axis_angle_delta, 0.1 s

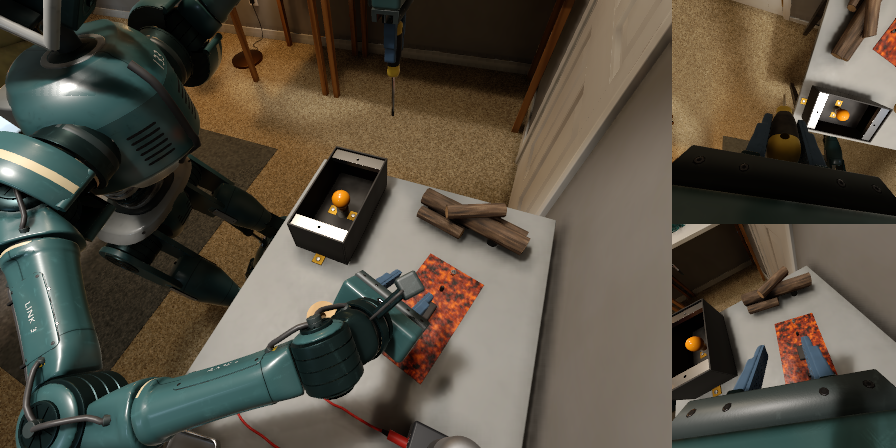R 598 -204 148, 36 69 -63, 87 -50 -5, 48. L 515 219 282, 0 0 -100, -20 -98 0, 33. Base. Camera 587 -409 628, -22 52 -82, 97 23 -11

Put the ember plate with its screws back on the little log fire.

right position: 1.6 -1.7 -4.3; rotation: 0.02 -0.79 0.62 4.1
left position: 0.0 0.0 0.0; gripper: 0.0
base: 0.0 0.0 0.0
